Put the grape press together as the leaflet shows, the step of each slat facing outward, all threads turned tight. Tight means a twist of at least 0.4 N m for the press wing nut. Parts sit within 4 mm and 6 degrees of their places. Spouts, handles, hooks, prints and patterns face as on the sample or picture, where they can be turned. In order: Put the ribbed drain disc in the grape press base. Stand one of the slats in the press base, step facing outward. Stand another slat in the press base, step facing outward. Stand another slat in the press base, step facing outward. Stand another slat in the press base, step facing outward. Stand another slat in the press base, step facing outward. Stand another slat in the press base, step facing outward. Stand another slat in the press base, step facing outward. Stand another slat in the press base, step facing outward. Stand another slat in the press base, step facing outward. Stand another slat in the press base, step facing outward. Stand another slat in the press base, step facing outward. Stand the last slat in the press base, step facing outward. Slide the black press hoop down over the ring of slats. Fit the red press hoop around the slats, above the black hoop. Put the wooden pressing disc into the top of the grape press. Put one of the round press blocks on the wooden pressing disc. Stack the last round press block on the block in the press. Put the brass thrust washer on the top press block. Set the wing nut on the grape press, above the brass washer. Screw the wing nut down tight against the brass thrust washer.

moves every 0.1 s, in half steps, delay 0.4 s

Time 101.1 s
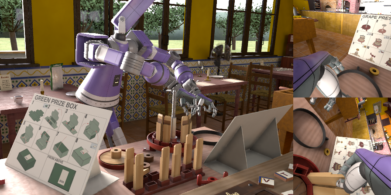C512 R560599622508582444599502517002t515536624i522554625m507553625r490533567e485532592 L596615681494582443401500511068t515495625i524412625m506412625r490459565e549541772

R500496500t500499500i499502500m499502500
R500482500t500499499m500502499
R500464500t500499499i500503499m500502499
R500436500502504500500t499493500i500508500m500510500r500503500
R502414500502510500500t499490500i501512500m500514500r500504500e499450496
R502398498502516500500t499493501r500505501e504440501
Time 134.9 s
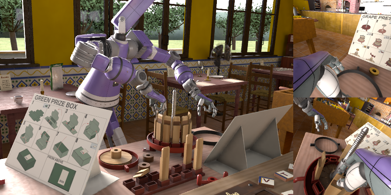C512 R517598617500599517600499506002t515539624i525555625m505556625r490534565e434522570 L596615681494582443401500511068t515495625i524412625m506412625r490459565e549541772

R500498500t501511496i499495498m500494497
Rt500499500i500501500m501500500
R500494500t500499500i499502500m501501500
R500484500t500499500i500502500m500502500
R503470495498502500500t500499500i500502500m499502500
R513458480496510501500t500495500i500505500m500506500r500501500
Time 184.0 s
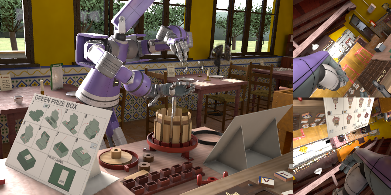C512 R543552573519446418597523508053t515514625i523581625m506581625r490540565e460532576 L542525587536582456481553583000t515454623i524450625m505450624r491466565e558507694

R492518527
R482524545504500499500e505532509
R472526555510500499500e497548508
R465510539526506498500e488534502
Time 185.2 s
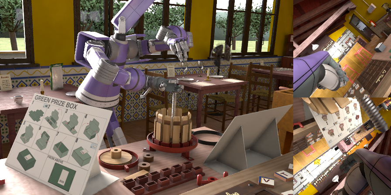C512 R530555584511481402598517508055t515512625i523582625m506582625r490540566e455539575 L542525587536582456481553583000t515454623i524450625m505450624r491466565e558507694

R458474490550512497500e454460487
R462474487550510497500
R463480485548510497500
R467484481550510497500
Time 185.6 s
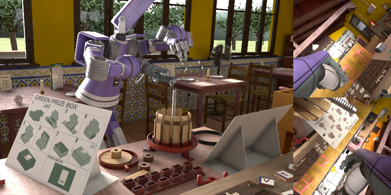C512 R520550583504517402599512506055t515512625i523582625m506582625r490540566e447535572 L542525587536582456481553583000t515454623i524450625m505450624r491466565e558507694

R472488476550510499500
R473492470550508499500
R476498459550506497500
R483514436548502497500
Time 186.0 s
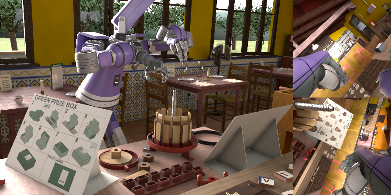C512 R511546580498551414600508502055t515512625i523582625m506582625r490540566e435528570 L542525587536582456481553583000t515454623i524450625m505450624r491466565e558506694

R491528412546498499500
R504538402542496498500
R514544401538496497500
R520550402536496497500
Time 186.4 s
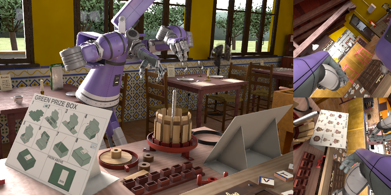C512 R505546575495579439600505498055t515512625i523582625m506582625r490540566e420525571 L542525587536582456481553583000t515454623i524450625m505450624r491466565e558506694

R522550404534496497500
R521548406532496497500
R519546410532496499500
R515536433524498499500
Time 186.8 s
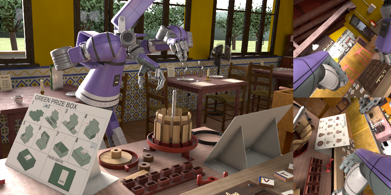C512 R506553556497595468600504502055t515512625i523582625m506582625r490540566e412527572 L542525587536582456481553583000t515454623i524450625m505450624r491466565e558506694

R510524458514498500500
R503510481
R499502494500500500500
hold
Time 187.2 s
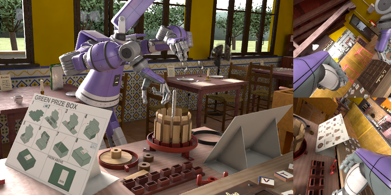C512 R510564537499600493600501506055t515512625i523582625m506582625r490540566e424531571 L542525587536582456481553583000t515454623i524450625m505450624r491466565e558506694

hold
L509510507504504497500
L519522518506510497500
L533538534509520495500
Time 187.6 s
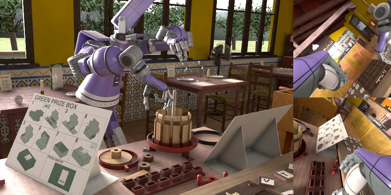C512 R511567531500600500600500507055t515512625i523582625m506582625r490540566e430532571 L542525587536582456481553583000t515454623i524450625m505450624r491466565e558506694

L547554544511528492500
L554562551513534492500e526516583
L556568554517536493500
L554564555517534491500
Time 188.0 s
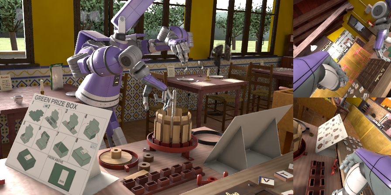C512 R511567531500600500600500507055t515512625i523582625m506582625r490540566e430532571 L544527588536583457485551585000t515454623i524450625m505450624r491466565e560507697

R500498500 L556564553515534492500
L554564551515532492500
L554562549515532492500
L554562549515532492500
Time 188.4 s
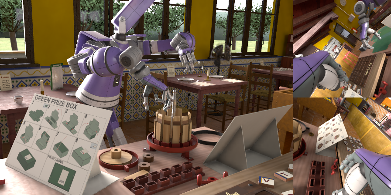C512 R511567531500600500600500507055t515512625i523582625m506582625r490540566e430533570 L555540599531585458509542590000t515454623i524450625m505450624r491466565e565511713

L554564551517534491500
L544566554517536491500
L531570558517540490500
L507568560517540490500
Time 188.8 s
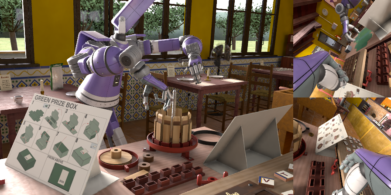C512 R511567531500600500600500507055t515512625i523582625m506582625r490540566e430533570 L567554610526588460533530589000t515454623i524450625m505450624r491466565e566512724

L482568559517538490500e497524519
L462564556517536490500e497512519
L447558550517536491500e498508514
L433550526513526494500
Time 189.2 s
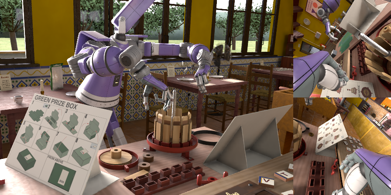C512 R511567531500600500600500507055t515512625i523582625m506582625r490540566e430533570 L576569622522591465557517580000t515454623i524450625m505450624r491466565e567524729

L428534494508514497500
L438518479
L458510478502502500500
L480504485
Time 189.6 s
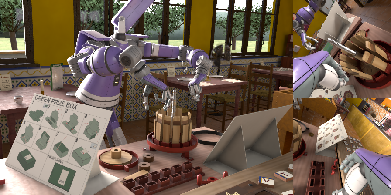C512 R511567531500600500600500507055t515512625i523582625m506582625r490540566e430532571 L569583635520593470578504562000t515454623i524450625m505450624r491466565e566528733

hold
hold
hold
R498514502500506500500t500505500i500496500m500495500 L500482500498496502500t500509501i501493500m501494501r499495501
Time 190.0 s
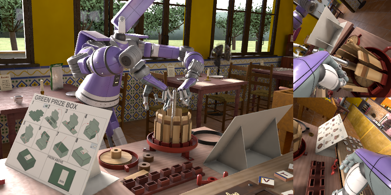C512 R511567531500600500600500507055t515512625i523582625m506582625r490540566e430533570 L556588632519594472582500557000t515454623i524450625m505450624r491466565e566529729

R495532507500512500500i500495500 L500462498497488505500t500515501i501488500m501488501
R490558514498520498500t500501500i500499500m500499500 L499432490493476509500t500520501i502484500m500483501r499495501e500464516
R484580518496528499500t500511499i500495500m500495499r500500499 L499410480492468511500t500516501i500486501m500486501e500452514
R483592521496532499500t500501500i500498500m500499500r501500500 L497402466490464514500i499492500e500450500
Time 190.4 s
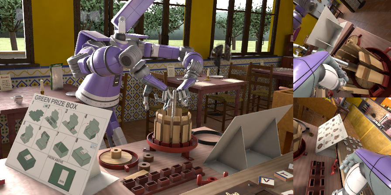C512 R511567531500600500600500506055t515512625i523582625m506581625r490540566e430533570 L556588632519594472582500557000t515454623i524450625m505449624r491466565e566529728

R483596521498534498500t500508499i500495500m500495499r500500499 L495404454490462514500
R483596521498534498500t500496500i500501500m500502500r500500501 L494404446490464514500
R483600523496534499500 L494402442490462514500
R483600523496534499500 L494406442490462514500e491438465
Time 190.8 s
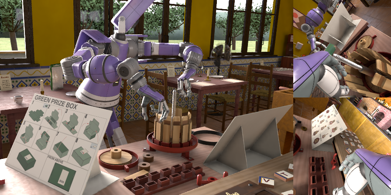C512 R509581534500600498599500489041t515520624i523577625m506576625r490540566e422536572 L555572628518594471569509571027t515474624i525432626m506432626r490460566e567522731

R485596520495534497500 L494408444488464514500e487436466
R483598521495536497500 L494406444488462514500
R483600523498536498500 L494404442490462514500
R485594520496534499500e508548515 L494404442490462514500
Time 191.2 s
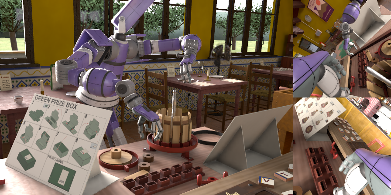C512 R505603539500600495593498464044t515518624i523577625m506577625r490540566e414541574 L554551617517593469545520587030t515476624i524431625m506430626r490460566e566511726

R486586516496532499500e512548516 L494408444488462514500e471444454
R490566514496524499500 L494408444488464514500e467444452
R493538507498516500500 L495416448490466514500e464450449
R496518503 L496436460493474509500e470464460
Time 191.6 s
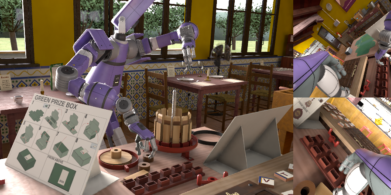C512 R501624544500600493581496442045t515517624i523577625m506577625r490540567e413549577 L552531604517593467518531594030t515476624i524431625m506430626r490460566e562498718

L499462476495484505500e482482474
L500480488496492503500e490490489
L500492498
hold
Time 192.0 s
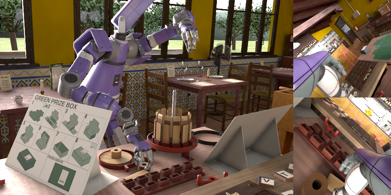C512 R499636546499600491571495430045t515517624i523577625m506577625r490540567e415557580 L551511593517592464489538592030t515476624i524431625m506430626r490460566e555486707

hold
R500508500
R500518500
R500526502
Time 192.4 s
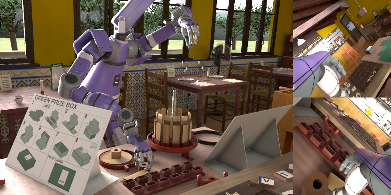C512 R499637546499600491571495430045t515517624i523577625m506577625r490540567e415558580 L551508590517592463484539591030t515476624i524431625m506430626r490460566e552483703

R500528502
R500524500
R500520498
R502512500m500502501
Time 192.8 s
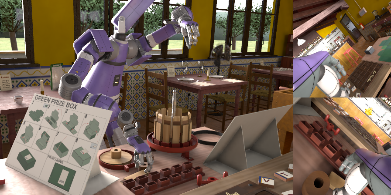C512 R499639546499600491571495430045t515517624i523577625m506577625r490540567e416559581 L551508590517591463484539591030t515476624i524431625m506430626r490460566e552483704

hold
Rm500504501
hold
Rt500503500i500497500m500499501
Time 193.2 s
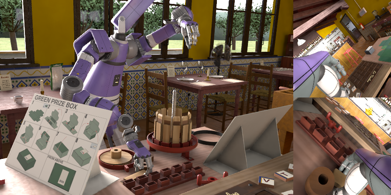C512 R499644547499600491571494430044t515517624i523577625m506574624r490540567e417561582 L551508591517591463484539591030t515476624i524431625m506430626r490460566e552483704

Rt500505500i500495500m500496500
Rt500505500m500495500
R500502498500500500500t500504500i500495500m500495500
Rt500504500i500495500
Rt500501500m500499500
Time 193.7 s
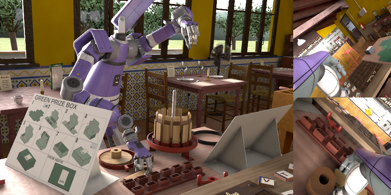C512 R499644547499600491571494430041t515518624i523575625m506573626r490540567e417562582 L551508591517591463484539591030t515476624i524431625m506430626r490460566e552483704

Rt501515497i499495499m500493497r500500498
Rt502530490i499488496m499485494r500500497
Rt504539484i498483494m499481491r500500497
Rt503535486m499482492r500500497
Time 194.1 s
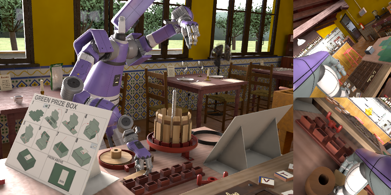C512 R499644546499600491571494430032t515522624i523569625m506569626r490540567e417562582 L551508590517591463484539591030t515476624i524431625m506430626r490460566e553483704

Ri498482495m500480492r500500497
Rt503532488i499483495m500482493r500500497
Rt502528491i499486497m499484495r500500497
Rt501522493i499489497m499487495r500501497
Rt500517496i498492498m499490497r500501497
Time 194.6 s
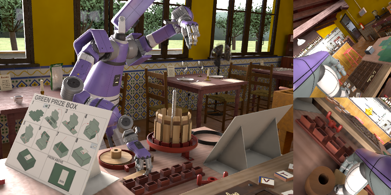C512 R499644546499600491571494430028t516525624i523568625m506568625r490540563e417562582 L551508590517591463484539591030t515476624i524431625m506430626r490460566e552483704

Rt500514497i499493498m500491497r500496501
hold
hold
Rt501516496
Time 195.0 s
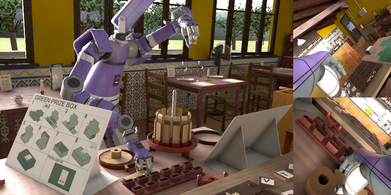C512 R499644546499600491571494430029t516525624i524568625m506568625r490541559e417562582 L551508590517591463484539591030t515476624i524431625m506430626r490460566e552483704

hold
R500500500
hold
hold
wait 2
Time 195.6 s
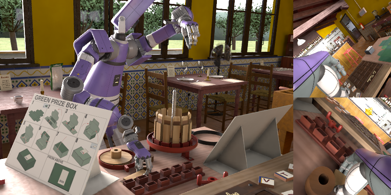C512 R499644546499600491571494430030t515523624i524568625m507568625r490537560e417562582 L551508590517591463484539591030t515476624i524431625m506430626r490460566e552483704

R500486500
R500472500
R500460500
R500454500
R500456500
R500466500
R502480500
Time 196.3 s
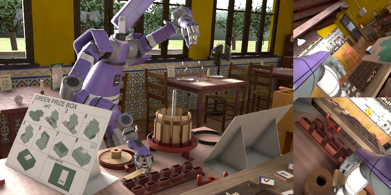C512 R499641546499600491571494430030t515523624i524568625m507568625r490537560e416560582 L551508590517591463484539591030t515476624i524431625m506430626r490460566e552483704

hold
R500500500
hold
R500498502
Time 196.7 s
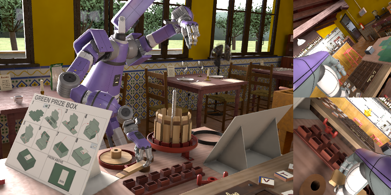C512 R499633546499600491571494430030t515523624i524568625m507568625r490537560e414556580 L551508590517591463484539591030t515476624i524431625m506430626r490460566e552483704

R505490503494498503500
R509480507489496506500
R516464512479492511500
R523448517470488514500
R527440520464486515500
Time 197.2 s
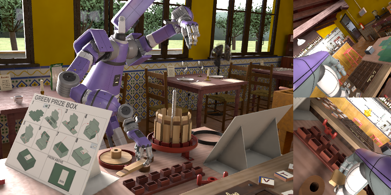C512 R499631547499600490571494430030t515523624i524568625m507568625r490537560e414556580 L551508590517591463484539591030t515476624i524431625m506430626r490460566e552483704

R527440522462486518500e525500494
R527440520462484518500e531500493
R527440518462484518500e532502495
R527440520464486517500
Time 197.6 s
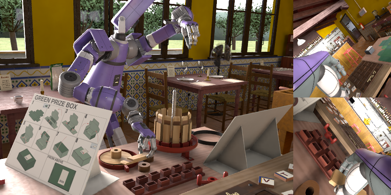C512 R503622549492596472576488436030t515523624i524568625m507568625r490537560e415556579 L551508590517591463484539591030t515476624i524431625m506430626r490460566e552483704

R525440521464486517500
R525442521462486518500
R525442519462486518500
R525444519464486517500
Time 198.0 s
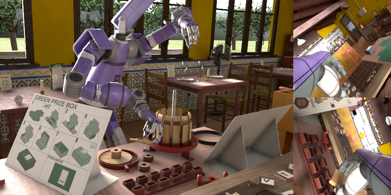C512 R509609552485582445585483450030t515523624i524568625m507568625r490537560e421556578 L551508590517591463484539591030t515476624i524431625m506430626r490460566e553483704

R525442519464486517500
R525442519462486518500e532490495
R525444517462486518500
R525444517464486517500
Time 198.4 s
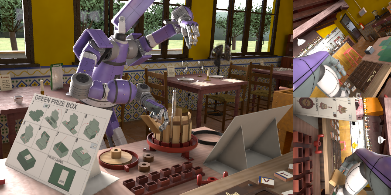C512 R514595555482562423592482465030t515523624i524568625m507568625r490537560e428557578 L551508590517591463484539591030t515476624i524431625m506430626r490460566e553483704

R525444519464484517500
R523442517464486517500
R522444515464486517500
R524442515462484518500
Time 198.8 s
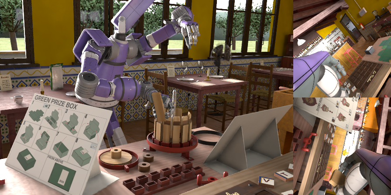C512 R520581559485535408597487479030t515523624i524568625m507568625r490537560e435555577 L551508590517591463484539591030t515476624i524431625m506430626r490460566e552483704

R522444515462484518500e513476492
R522448515464486515500e513476492
R527452516464486515500e511480494
R531462520464484517500e514484496
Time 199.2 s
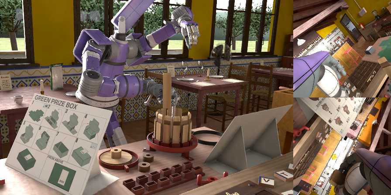C512 R525567562493507401600497493030t515523624i524568625m507568625r490537560e440553577 L551508590517591463484539591030t515476624i524431625m506430626r490460566e552483704

R536474523464484517500e514486496
R542488526464482517500
R544496528470482514500
R533504521477486511500
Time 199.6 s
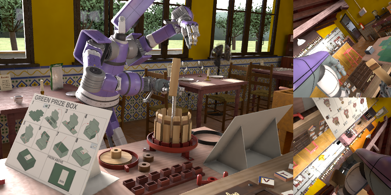C512 R531555566505480402600509503030t515523624i524568625m507568625r490537560e442548575 L551508590517591463484539591030t515476624i524431625m506430626r490460566e552483704

R522504515485490508500
R511504508493494505500
hold
hold
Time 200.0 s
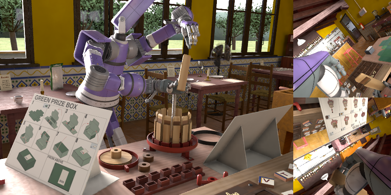C512 R541552572521458411597523512030t515523624i524568625m507568625r490537560e446547575 L551508590517591463484539591030t515476624i524431625m506430626r490460566e552483704

hold
L501512494500500502500
L501522490
L501518492
L500506498
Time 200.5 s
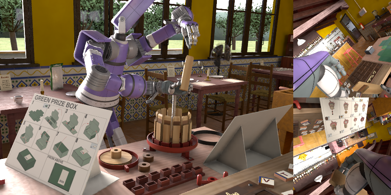C512 R543553573525455415595526514030t515523624i524568625m507568625r490537560e447547575 L551508590517591463484539591030t515476624i524431625m506430626r490460566e553483704

hold
hold
L501524490499498504500t500496500i500502500m500504499
L499546480t500494500i500504500m500506499
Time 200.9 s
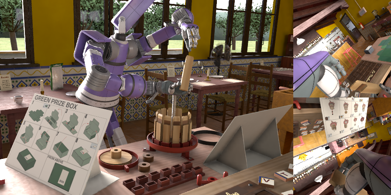C512 R543553573525455415595526514030t515523624i524568625m507568625r490537560e447547575 L551511589516592464484539591030t515476624i524431625m506430626r490460566e553485702

L497550478i500504500m500505500
L493538481500500502500t500495500i500504500m500504500e500512484
L492530485t500496500i500504500m500504500e498508486
L494524489t500496500i500504500m500505500e498506488
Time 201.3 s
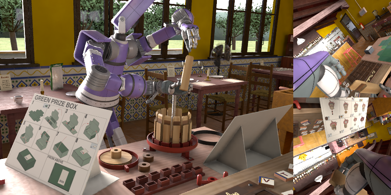C512 R543552573525455415595526514030t515523624i524568625m507568625r490537560e447547575 L551513588515592463483539590029t515475624i524431625m506431625r490460566e553486702

Lt500496500i500504500m500505500
L500502498t500496500i500504500m500505500
Lt500496500i500505500m500505500
L500500500t500495500i500505500m500505500
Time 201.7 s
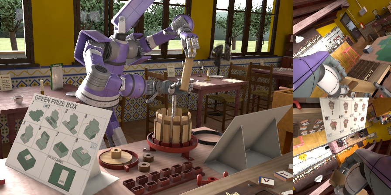C512 R543552573525455415595526514030t515523624i524568625m507568625r490537560e447546575 L550521584514592463482539590016t515468624i524437625m506438625r490460566e553489698

Lt500500499i500505500m500499500
Lt500497499i500501500m500502499
Lt502481493i498507497m500509495r500500498
Lt504466485i496514494m499516492r500500497
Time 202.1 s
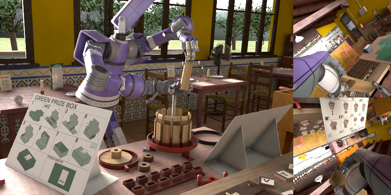C512 R543553573525455414595526514030t515523624i524568625m507568625r490537560e447547575 L549524583514592463482539590007t515465625i524442625m506443626r490460566e553489697

Lt506458476i495520490m498521488
Lr500500497
Lr500500497
hold
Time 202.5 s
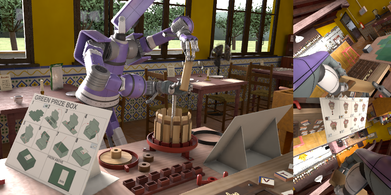C512 R543553573525455415595526514030t515523624i524568625m507568625r490537560e447547575 L549524583514592463482539590005t515464624i524444625m506444625r490460566e553489697

Lr500499497
hold
hold
Lr500505501
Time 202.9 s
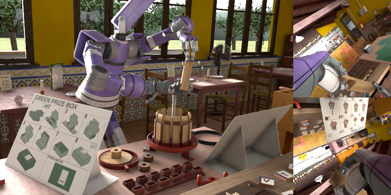C512 R543553573525455414595526514030t516523624i524568625m507568625r490537560e447547575 L549524583514592463482539590002t516462624i527445625m507445625r490460562e553489697

hold
hold
hold
hold
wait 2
